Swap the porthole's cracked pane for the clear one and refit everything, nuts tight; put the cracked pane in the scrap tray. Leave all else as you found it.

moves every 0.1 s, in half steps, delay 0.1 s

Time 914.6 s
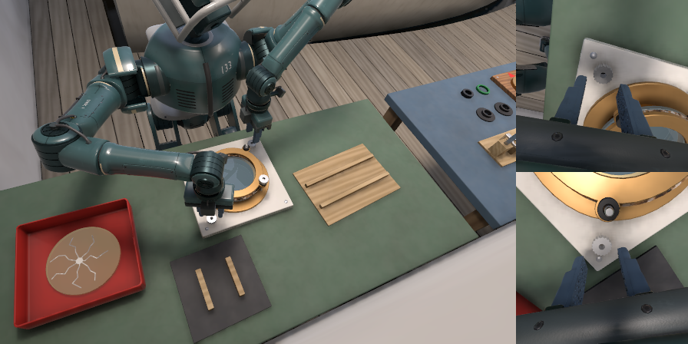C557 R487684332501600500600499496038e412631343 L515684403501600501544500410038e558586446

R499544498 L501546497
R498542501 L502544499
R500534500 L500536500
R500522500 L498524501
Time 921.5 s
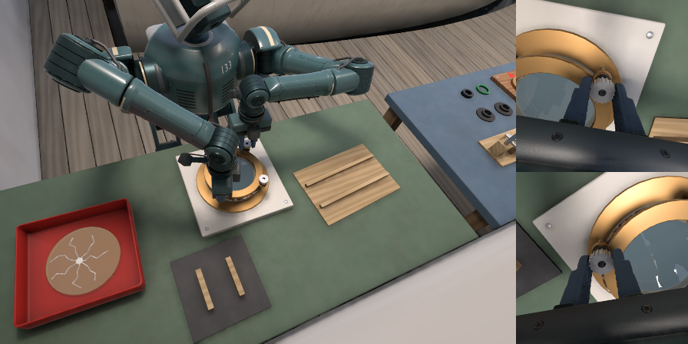C557 R492679345500600501489499599026e426597365 L510680389502600500594498533027e579629415

hold
hold
R500500500 L500500500500500500500
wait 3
R499502498500474500510 L498498501501472502510
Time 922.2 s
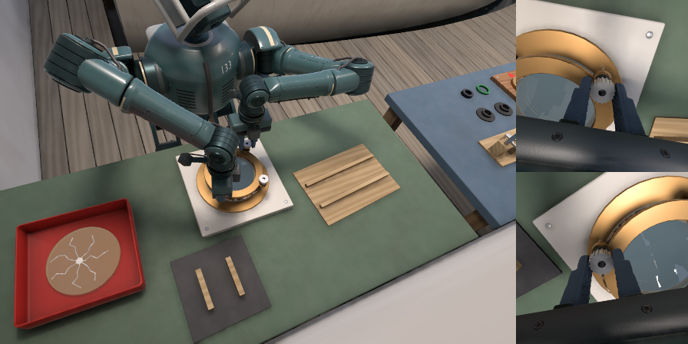C557 R492679345500600501489499599026e426597365 L510680389502600500595498532027e579629415

R500502496500444500509 L499498503501442502509
R498502497500410500500 L499498503502410499500
R500500500500388500500 L499500503502390499500e493468511
R500500500500376500500 L498500501500378500500
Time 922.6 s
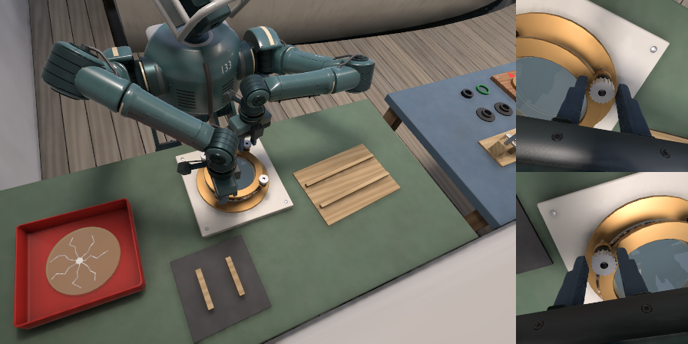C557 R492679344500600500456499590035e424600361 L510680389502600501577498563036e579627416

R500500500502376499500 L500500500500376500500
R500500500502374499500 L500502500500374500500e491466515
R499500498501374497500 L499500498500372500500
R500500500499374498500e488528481 L500500500500372500500
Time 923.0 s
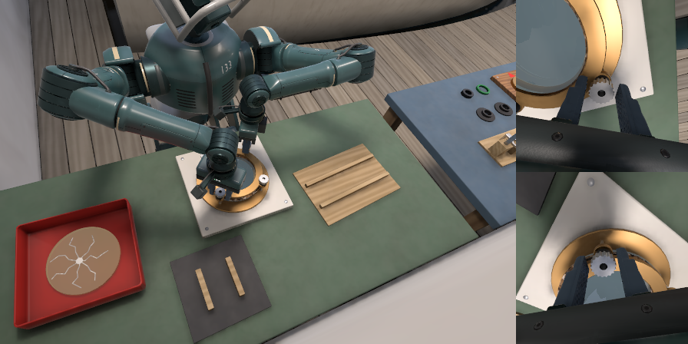C557 R492679344499600500403499523035e421607355 L510680389501600501501499600036e578620419

R500500500499376498500 L500500500502376499500e486462516
R500500500500374500500 L500500500502376499500
R499498498502374499500 L499498498500374500500
R500500500502376499500 L499500498500374500500e479462520
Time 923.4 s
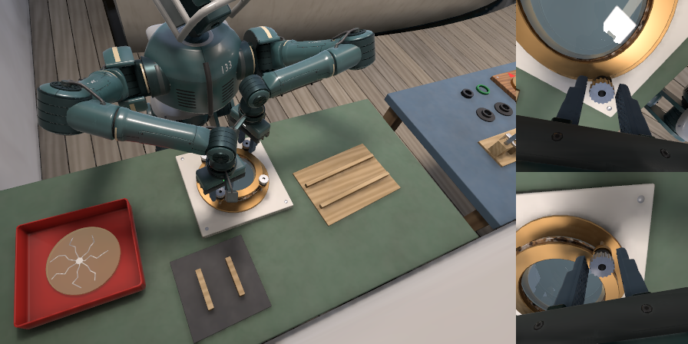C557 R492679344500600499422499438035e419613351 L510680389501600501422500563036e575612422

R500500500500376500500e494526487 L500500500500376500500
R498500501499374498500 L498500501499376498500
R501500502501374497500 L498500501500376500500
R500500500502374499500e497524488 L500500500500374500500e469458522
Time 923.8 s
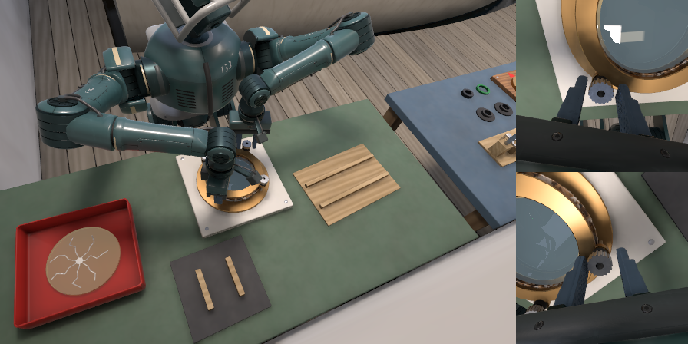C557 R492679344500600499499499400035e417619347 L509680389501600501402501479036e570604426

R500500500500374500500 L502500499500374500500
R500498500499376498500 L500500500500376500500
R500500500500374500500 L500500500500376500500e454456524
R500500500500374500500 L500500500500376500500
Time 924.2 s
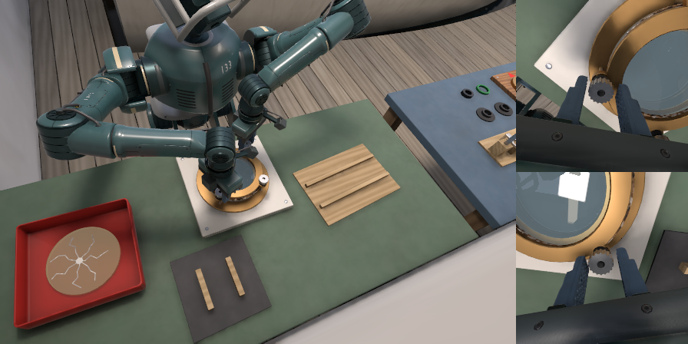C557 R492679345501600500577499436035e417624345 L509680389501600500455501411036e564595431

R499500503500374500500e500520493 L500500500500374500500
R498500501502376499500 L499500498501376502500
R500500500502382499500e500514496 L499500498500384500500e429460530
R500500500500424500500 L499500498500426500500
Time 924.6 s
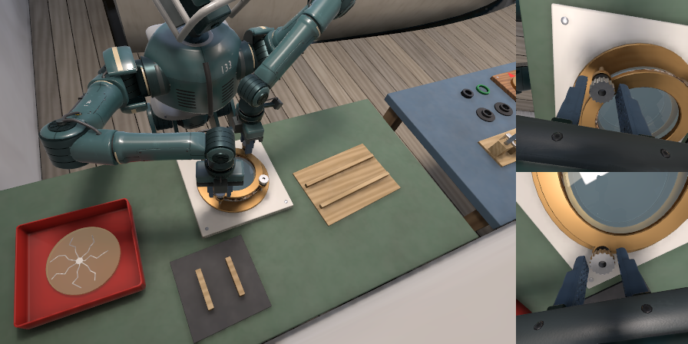C557 R492679345500600500598499520035e417629343 L509680389501600501542500409036e553587436

L500500500500470500500
hold
R502502499500500500500
hold
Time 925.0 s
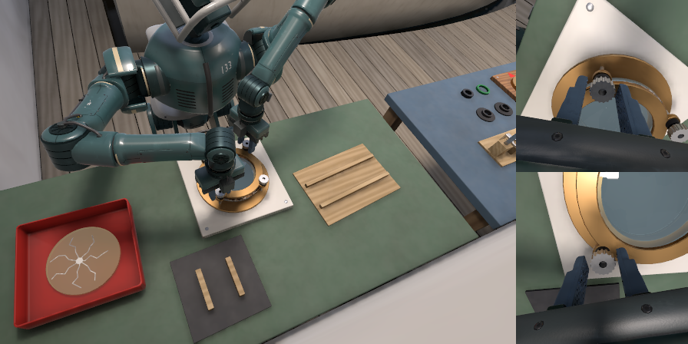C557 R492679345500600500586500552035e417630343 L509680389501600501570500429036e546583439

hold
R500500500500526500484 L500500500500528500484
R500500500500556500500 L500500500500558500500
R500500500500590500500 L500500500500588500500
R499500498500612500500 L500500500500610500500
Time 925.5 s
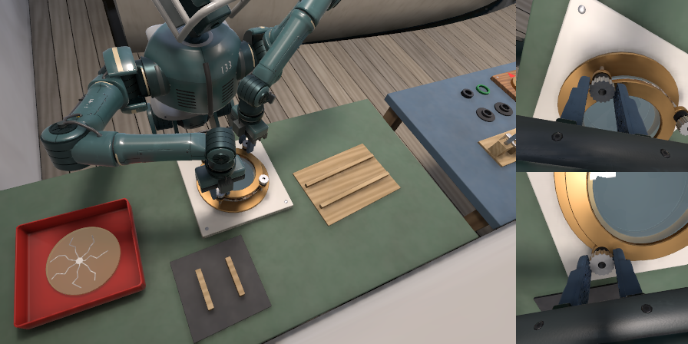C557 R492679345500600501594499535027e417629343 L509680389501600501555500416028e549585437

R499500498499624503500e498474508 L500500500500624500500
R499498498499626503500 L502500499500624500500
R499498498500626500490 L501500497500622500490
R499498498500626500500e500474512 L501498497500624500500e540542477
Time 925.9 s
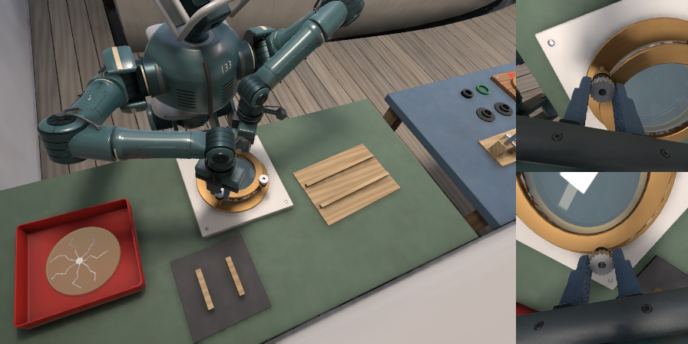C557 R492679345501600500589499454027e417625344 L509680390501600501475501403027e560592432

R499498498499624503500 L501498497498624501500
R499498498499626503500 L500498496498626501500
R499498498501626502500 L500498496498624501500e528540478
R499498498500626500500 L500498496498624501500
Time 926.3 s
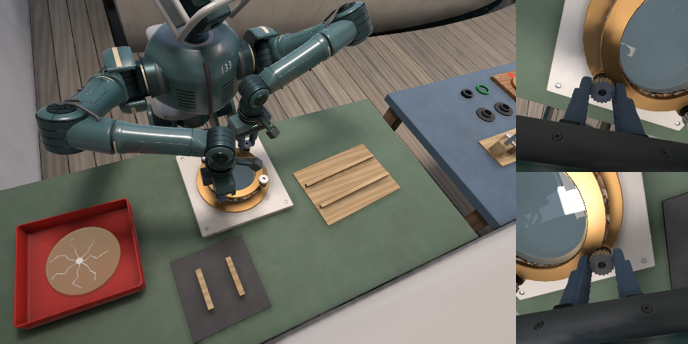C557 R492679345500600499520499402027e417620347 L510680390502600502409502458026e569601427

R499498498500626500500e506466517 L500498496498626501500
R501498497499626503500 L497498495499626503500
R499498498499626503500 L497498495499626503500e517538482
R499498498498624501500 L497498495499624503500
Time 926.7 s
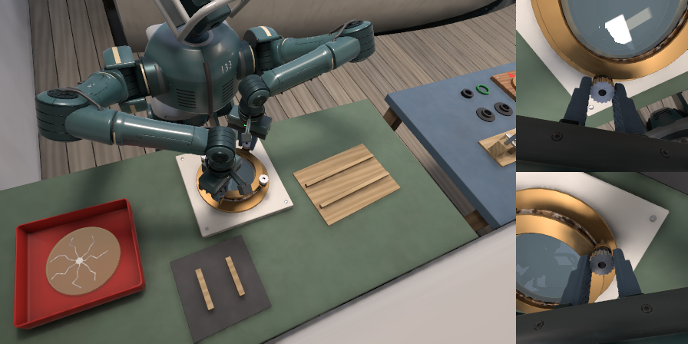C557 R492679345500600500436500423027e418614350 L510680390502600501411501545026e574610423

R499498498498626501500 L495498496499626503500
R499498498499626503500e513464525 L496498498499626503500e513534483
R499498498499626503500 L496498498499626503500
R499498498499626503500 L496498498499626503500
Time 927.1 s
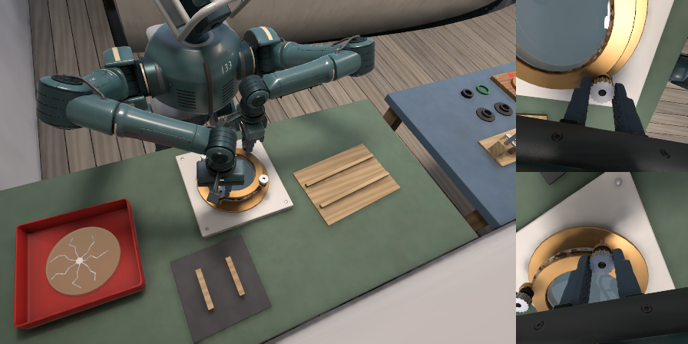C557 R492679345500600500400500501027e419609354 L510680389502600501478500598026e577617420

R499500498499626503500 L494498499501626502500e509534485
R499500498499628503500 L494498499501626502500
R499500498500626504500 L496498500501626502500e504528488
R499500498500616504500e525466536 L496498500501618502500
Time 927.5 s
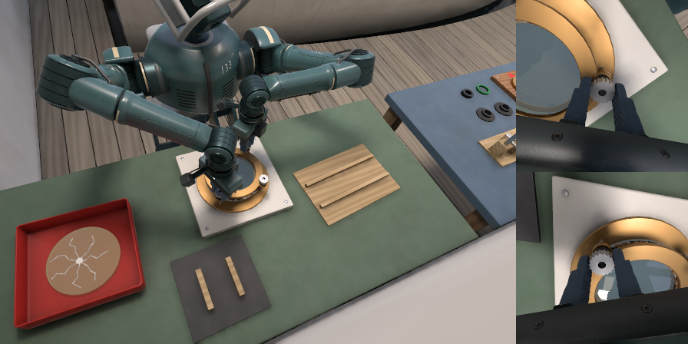C557 R492679345500600500438500579027e422602359 L510680389502600500563498578026e579625416

R499500498501574502500 L497498499501576502500
R499500498501532502500
L498498501
hold
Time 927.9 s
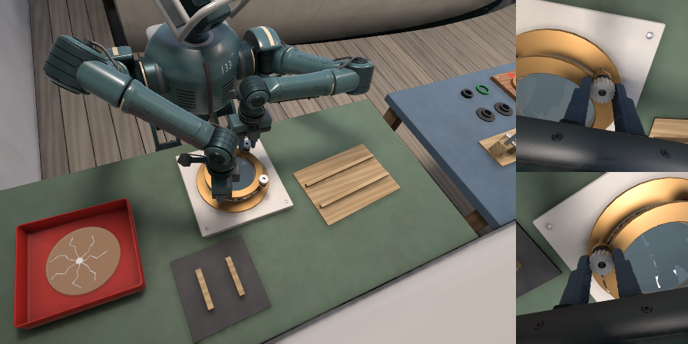C557 R492679345500600501489499599027e425597364 L510680389502600500595498533026e579628415

R499498498500494500510 L498498501500496500510
R499498498500472500508 L498498501500474500509
R499500498500444500500 L498498501500446500500
R498502501502412499500 L500500500500412500500
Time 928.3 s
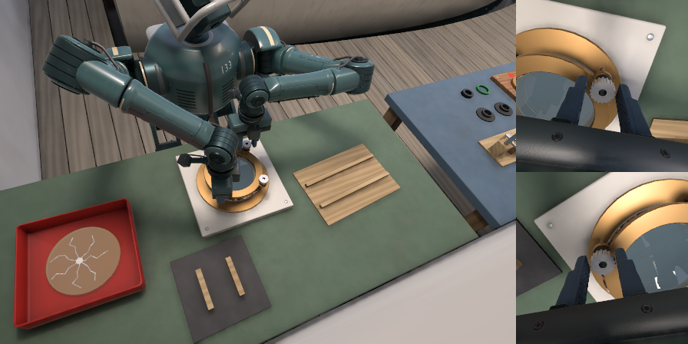C557 R492679344500600500483500599035e425597364 L510680389502600500592498539035e579628415

R498502501502390499500 L500500500500390500500e496470512
R500500500500378500500 L500500500500378500500
R500500500500376500500 L500500500500376500500e492466514
R500500500500374500500 L500502500501374502500
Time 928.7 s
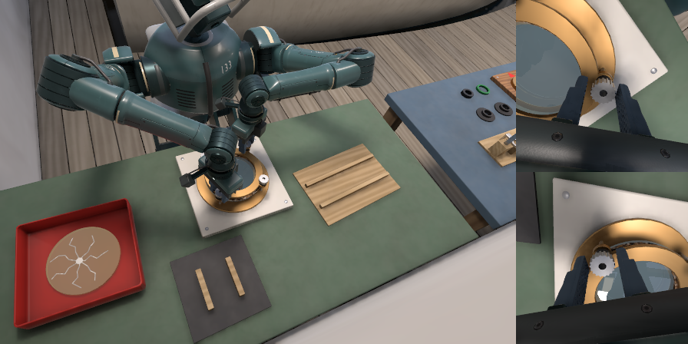C557 R491679345499600500422499563035e422603358 L509680389502600500543499590035e578622417

R500500500502376499500 L497500499500376500500e489464516
R500500500502374499500e490530480 L498500501500374500500
R500500500501376497500 L500500500500376500500
R500500500499374498500 L500500500500376500500e484462517
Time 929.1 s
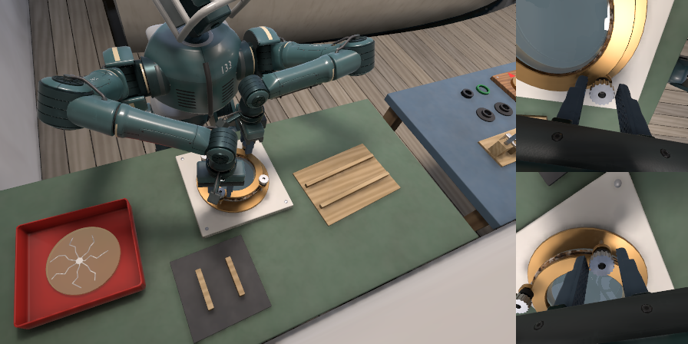C557 R492679345499600500402499478035e419610352 L509680389502600501457500590035e576615420

R502500499499374498500 L500500500500374500500
R500500500500376500500 L498500501500376500500
R500500500502376499500e494526487 L500500500500376500500e478460521
R500500500502374499500 L500500500500376500500
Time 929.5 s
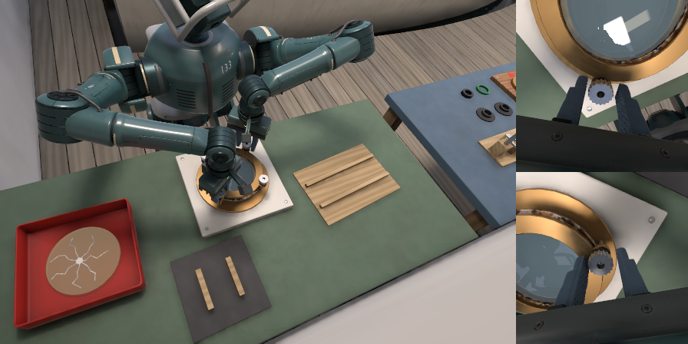C557 R492679345500600499456499410035e418617348 L509680389501600501403501523035e573608424

R500500500500374500500 L500498500500374500500
R500500500499374498500 L500500500501374502500e467458523
R500500500501376497500 L499500498500376500500
R500500500502376499500e499522491 L499500498500376500500
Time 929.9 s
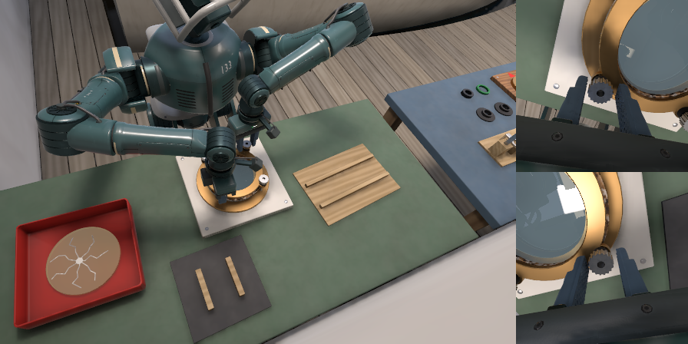C557 R492679345500600499543499410035e417622346 L509680389501600501422501438035e567599429

R500502500500374500500 L500500500500374500500
R502500499500374500500 L500500500500376500500
R500500500500376500500e502520492 L498500501500378500500
R500500500499376498500 L500500500500376500500
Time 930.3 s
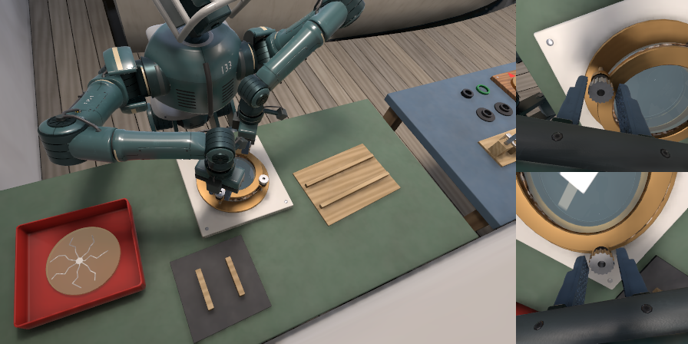C557 R492680345501600500597500476035e417627344 L509680389501600501499501400035e558590433

R499500503499382498500 L500500500500382500500e431460529
R500502500500422500500 L500500500498424501500
L499498498498470501500
hold
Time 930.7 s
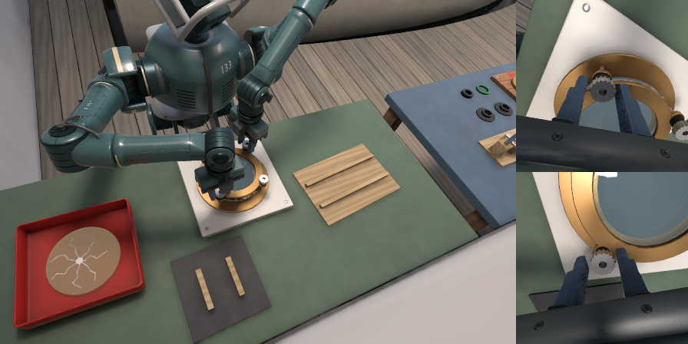C557 R491680345501600500587499550035e417631342 L509680389502600500568499427035e546583439

R500500500 L502500499
R498500501500504500484 L500500500502506499484
R500500500500526500500 L501500502502528499500
R500500500500554500500e498486504 L500500500500556500500
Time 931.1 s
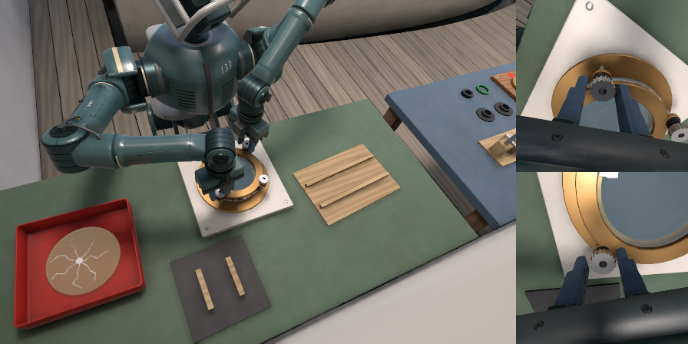C557 R492680345500600500586499551031e417631342 L509680389501600500569499428030e546583438

R499500498501588502500 L500500500500588500500
R499500498501612502500 L500500500500610500500
R499500498501626502500 L500500500500622500500
R499500498498626501500e497472511 L502500499500624500490
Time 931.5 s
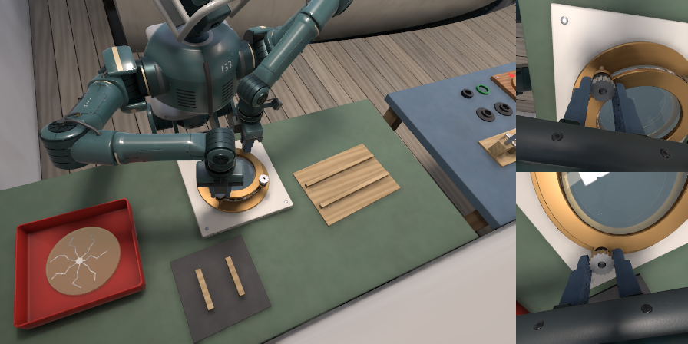C557 R492680345501600501600499498027e417628343 L509680390501600501520500402027e554588435

R499500498499626503500 L502500499500626500500
R499500498499626503500 L502500496500626500500
R499500498501626502500 L502500496500624500500e536540475
R501500497501624502500 L501500494500624500500
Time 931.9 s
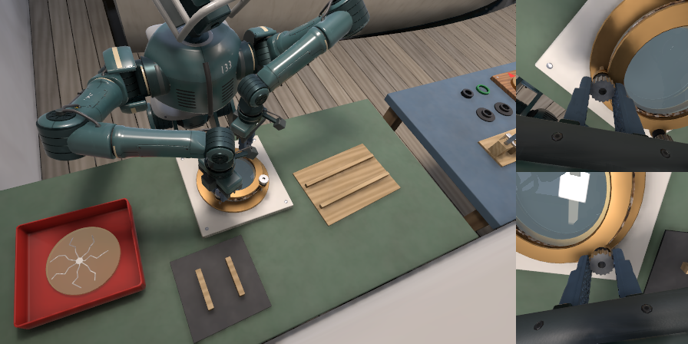C557 R492680345501600500560499420027e417624345 L509680390501600501435502424026e565597430

R501500497499626503500e505468516 L501500494498626501500
R501500497499626503500 L500500493498626501500
R501500497498624501500 L499500494498624501500e521538480
R501500497498626501500 L497500492498624501500
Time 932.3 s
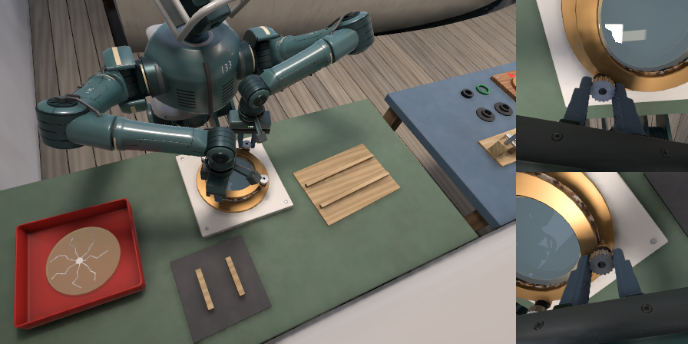C557 R492680345500600500476500403027e417618348 L510680390502600502400502502026e572606425

R501500497498626501500 L496500493499624503500
R501500497498626501500e508466521 L496500493499624503500e516538481
R500500496498626501500 L494500494499626503500e513534483
R500500496499624503500 L494500494499626503500e511534484
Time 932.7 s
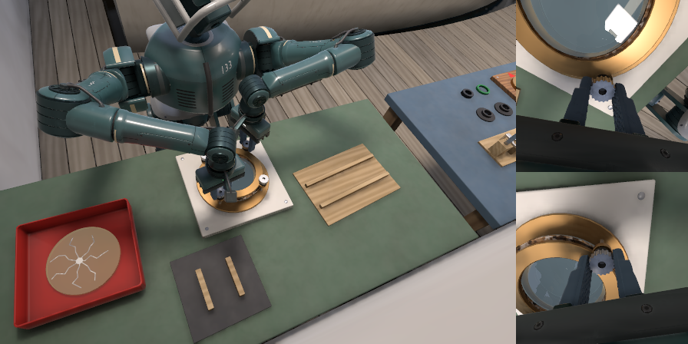C557 R492680345500600500409500458027e418612351 L510680390503600501438501579026e575613421

R500500496499624503500 L493500497500626504500e511536484
R500500496498626504500 L493498497500626504500
R498500497498626504500 L494498499502626503500
R498500497499628503500 L493498500501626502500
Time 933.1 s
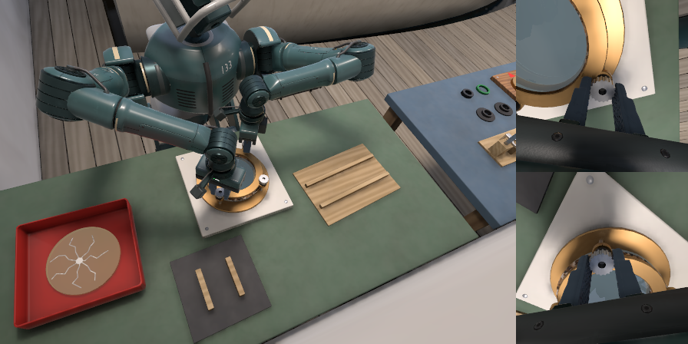C557 R492680345500600501410500543027e420606356 L510680389502600500522499597026e578620418

R498500497499626503500 L494498501501626502500e503530486
R498500497499618503500 L494498501501620502500
R498500497499576503500 L495498503501576502500
L497498502501532502500
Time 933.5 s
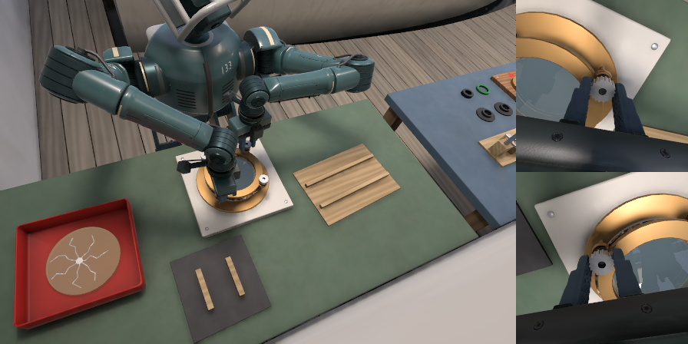C557 R492680345500600501476500597027e424599362 L510680389502600500589498545026e579627415

hold
hold
R500500500500500500500
hold
hold
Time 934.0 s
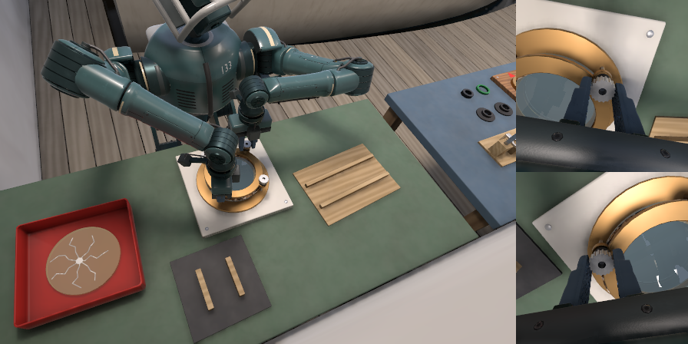C557 R492680345500600501490499599027e424598363 L510680389502600500595498532026e579629415

hold
R499500498500472500510 L498498504501472502510
R497500499500442500508 L498498504501442502509
R497500499500412500500 L497498502501410502500
R500500500500390500500 L498500501501390502500e494470513
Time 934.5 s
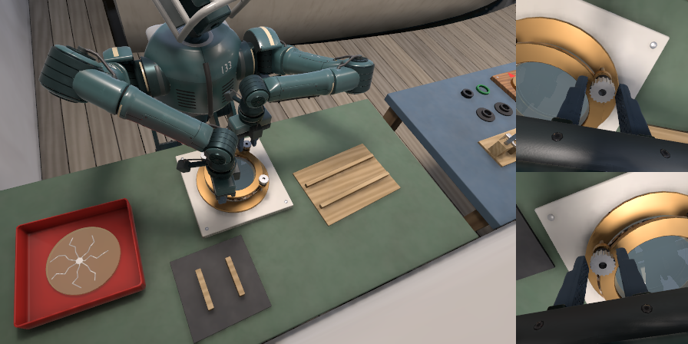C557 R492680345500600500464500593035e423600361 L510680389502600500583498556035e579628415

R502500499502378499500 L500500500502378499500
R500500500502376499500 L500500500502376499500
R500500500500376500500 L498500501500376500500e491466515
R500500500499374498500 L500500500500374500500
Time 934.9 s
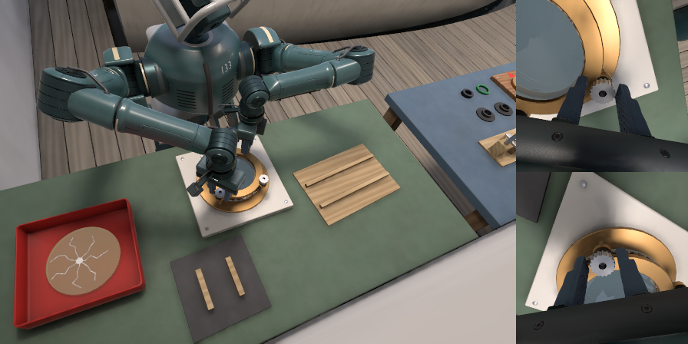C557 R492680345499600500406499534035e420607355 L509680389502600501512499599035e578622418

R500500500499374498500e491526482 L500500500500374500500
R500500500502374499500 L499500498500374500500
R500500500500374500500 L500500500500374500500e483458518
R500500500500376500500 L500500500500376500500
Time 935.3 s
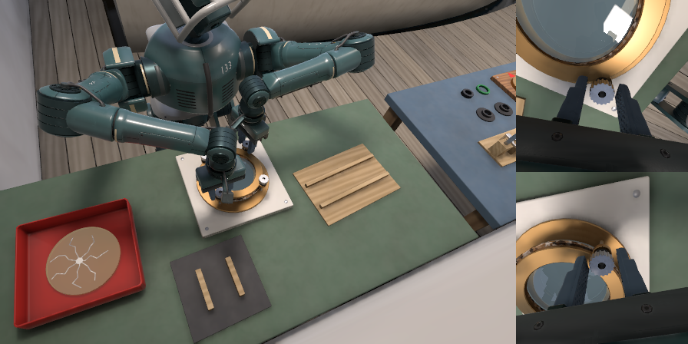C557 R492680345499600500415499447035e419613351 L509680389501600501429500571035e576615421

R500500500502374499500 L500500500500376500500
R502500499502376499500e494528487 L500500500500376500500e477462519
R502500499501374497500 L500500500502374499500
R501500502499374498500 L498500501502374499500
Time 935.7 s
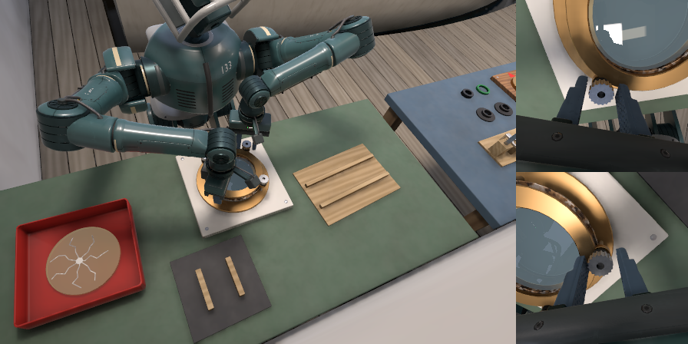C557 R492680344500600499487499401035e417619347 L510680389501600501401501490035e572606425

R500502500500374500500e498524489 L500500500500374500500e467456523
R500502500500376500500 L502500499500376500500
R500500500502374499500 L500500500500374500500
R500500500502374499500e499522491 L499500498500376500500
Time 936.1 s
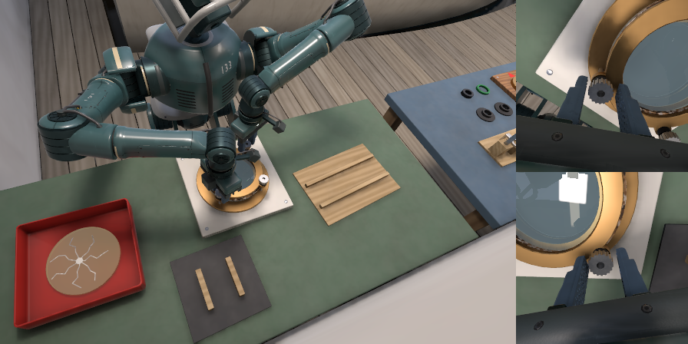C557 R492680345501600500570499428035e417624345 L510681389501600501446501416035e565598429

R500500500499376498500 L500500500500376500500
R500500500499376498500 L500500500500376500500
R500500500500374500500 L500500500500376500500
R500500500500382500500e502516496 L499500498500386500500e426458532
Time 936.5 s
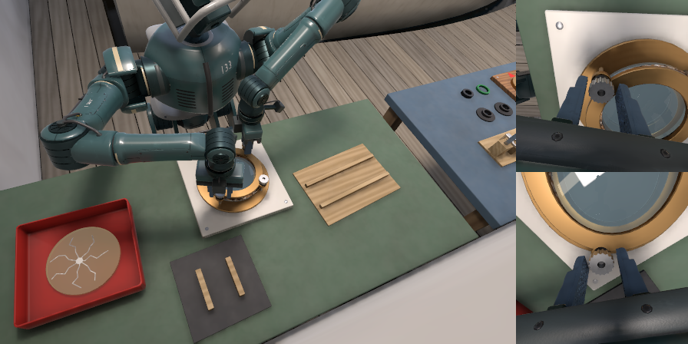C557 R492680345501600500600499509035e417629343 L510681389501600501532500405035e556589434

R501500502500424500500 L500500500500424500500
R498500501500470500500
hold
hold
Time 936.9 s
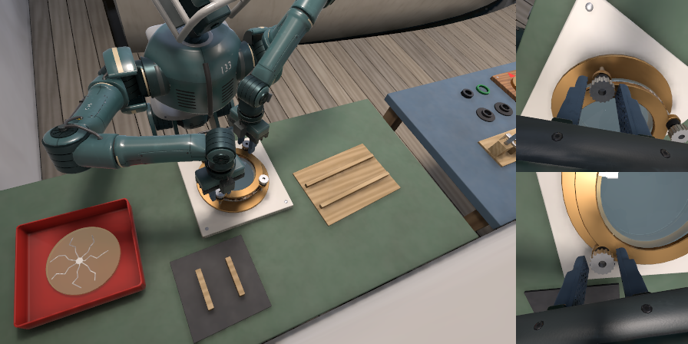C557 R492680345500600500586499552035e417631342 L510681389501600501570500428035e546583439

R500500500500526500465 L500498500500528500465
R500500500500556500500 L500500500500558500500
R501500502500590500500 L500500500500590500500
R500500500501612502500e497478507 L502502499500610500500
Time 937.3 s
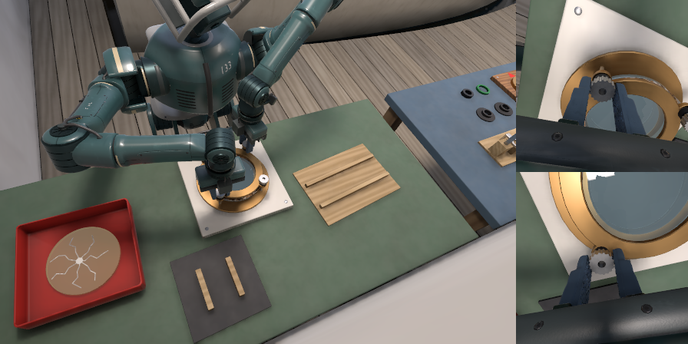C557 R492680345501600500596499528027e417631343 L509680389501600501548500412027e549585437

R500500500501624502500 L502500499500622500500
R500500500501628502500 L503500498500628500500
R500500500501628502500 L502500496500628500500
R502500499499624503500e502472511 L502500496500626500500
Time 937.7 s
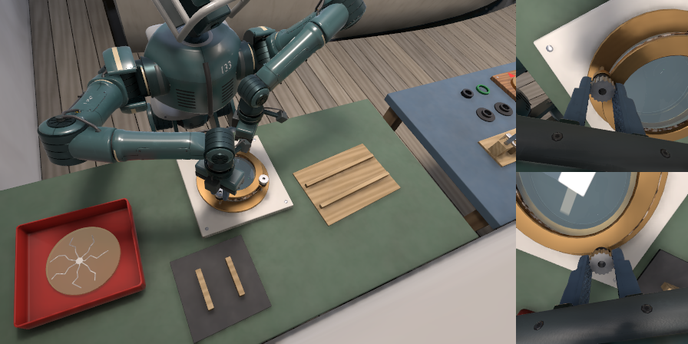C557 R492680345501600500583499444026e417627344 L509680390501600501465502406027e560593432

R502500499499626503500 L501500494498626501500
R502500499501626502500 L501500494498628501500e531540478
R502500499500626500500 L501500494498628501500
R502500499500626500500e502470515 L500500493498628501500
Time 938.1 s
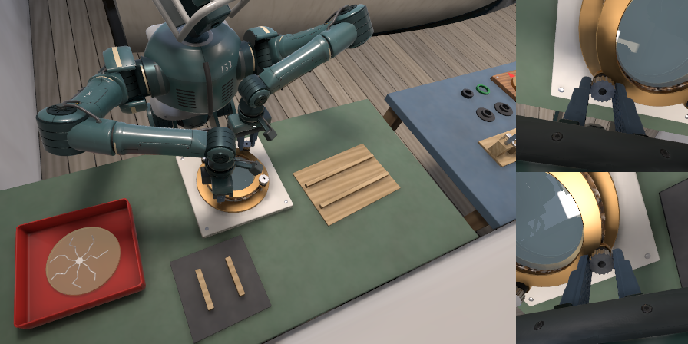C557 R491680345500600499509499400026e417622346 L510680390501600502405502469027e569601427

R503500498500628500500 L499500494498626501500
R502500496498628501500 L499500494498626501500
R502500496498626501500 L497500492499628503500e519538481
R501498497498626501500 L496500493499628503500e516534483
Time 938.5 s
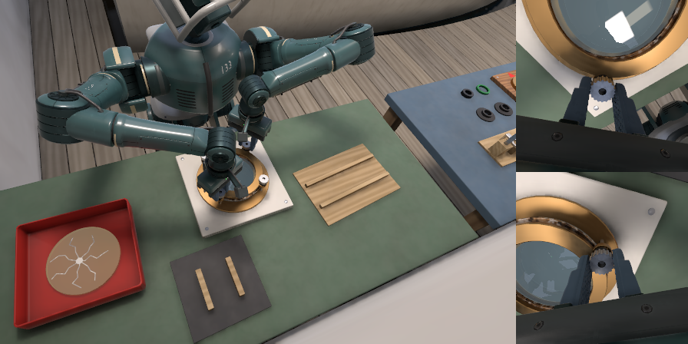C557 R492680345500600500427500431026e418616349 L510680390502600502416501555027e574610423

R501498497498628501500 L496500493499628503500e516536483
R501498497499626503500 L495498496499626503500e513538483
R500498496499628503500 L495498496500628504500
R500498496499620503500e514464527 L496498498500620504500
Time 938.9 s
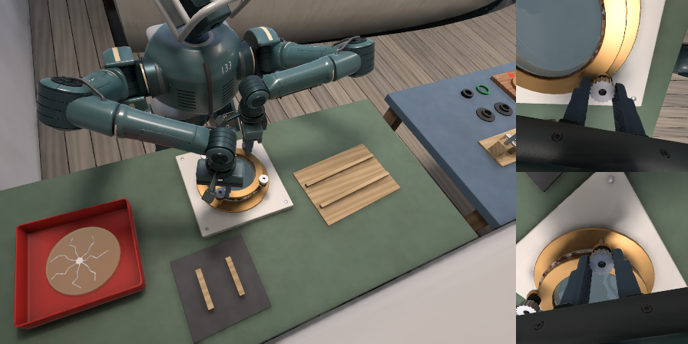C557 R492680345500600500401500513026e419610352 L510680389503600501491499600027e576617420

R498498497499578503500 L499498498499576503500
R499498498499534503500 L499498498500534500500
hold
hold
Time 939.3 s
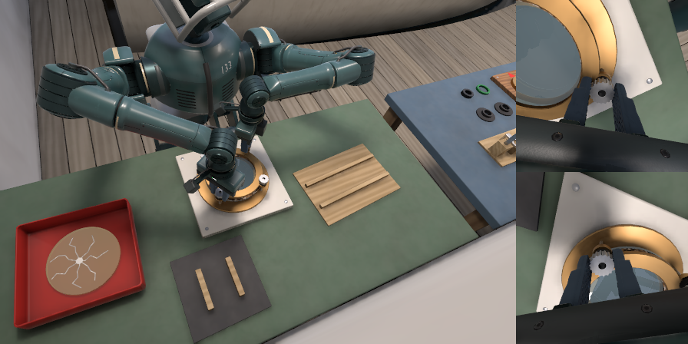C557 R492680345499600500417499555027e421606356 L510680389501600501535499594026e578622418

R500500500500540500500 L499498498500540500500
R500500500500578500500 L499500498500578500500e502516492
R500500500499594503500 L499500498498596501500
R500500500501590502500 L499500498498592501500
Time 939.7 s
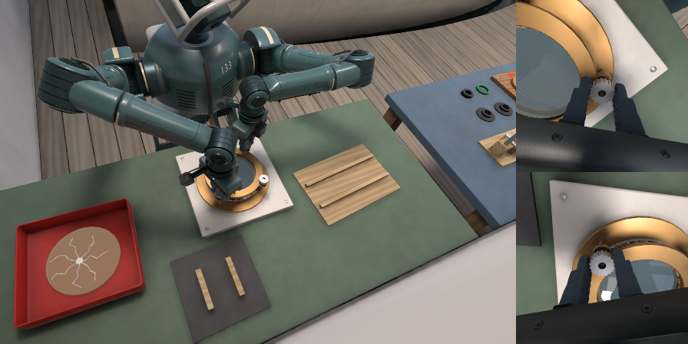C557 R492680345500600500439500580027e421604358 L510680389502600501564498577027e578624417

R500500500500578500500 L499500498500578500500
R500500500500566500500 L499500498500564500500
R500500500500540500500 L499500498500542500500
hold
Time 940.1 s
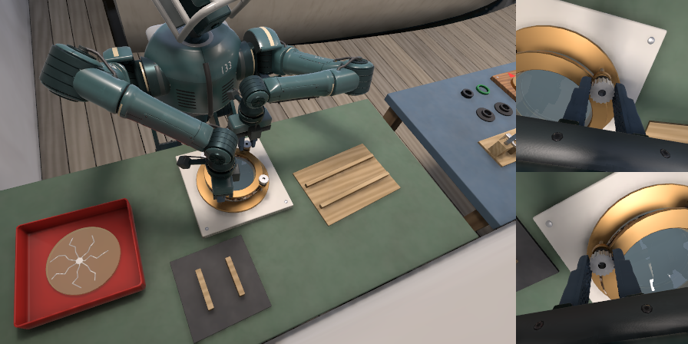C557 R492680345500600501486499599027e424600362 L510680389502600501593498536027e579629415

hold
hold
R499500498500502500524 L497500499500502500523
hold
hold
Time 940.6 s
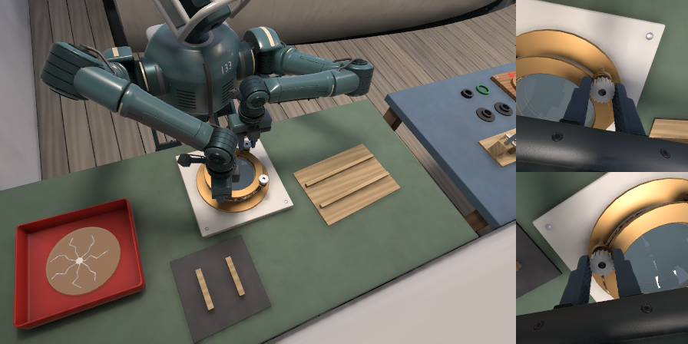C557 R492680345500600500489500599030e424599362 L510680389502600501594498533027e579629415

hold
hold
hold
R501494502 L501494502e500490504
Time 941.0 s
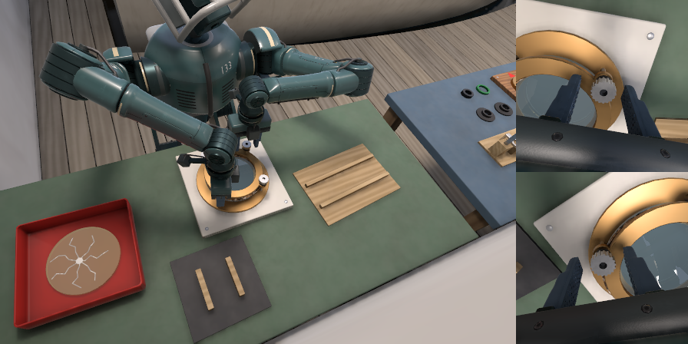C557 R491680345500600501489499599050e424599362 L509680389502600501595498532050e579629414

R501482502 L501484502
R493466504 L505468504
R480452510501496502500 L512454509
R459450521500490500500 L527446521
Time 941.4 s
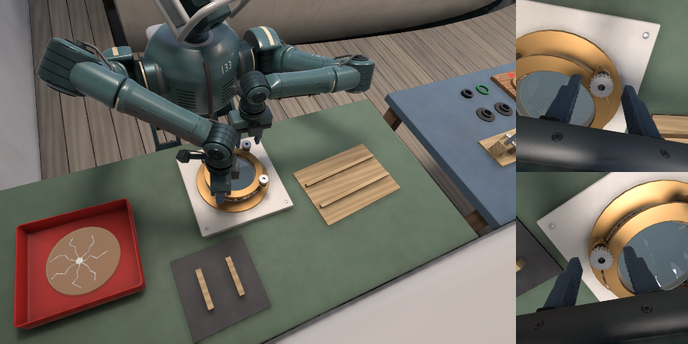C557 R491675345500600501489499599050e423598363 L510676389502600501595498532050e579627415

R432458535500484500500 L548448539
R413464545500480500500 L563452553
R401468550500478500500 L574454558e549500590
R401470552501476502500e388510525 L576456561500500500500
